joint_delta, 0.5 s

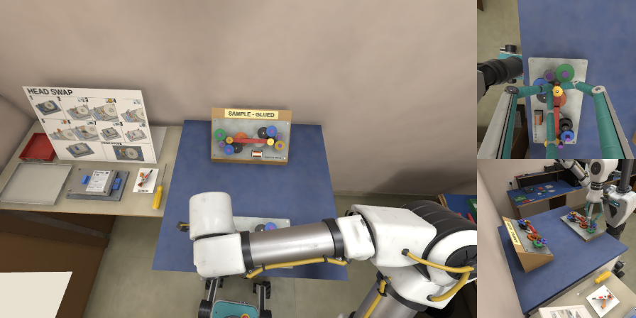R joints 150 19 -86 125 134 -81 128, 377 71 71, 0 0 -100, 92 -39 -1, 18, tips 0 -14 198, 15 7 199, -9 -12 193. Torso joints 146. Base. Camera 297 9 740, 47 6 -88, 13 -99 0

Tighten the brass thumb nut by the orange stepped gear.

R500501500501499498498513t500492502i503505501m488520507 B500500500
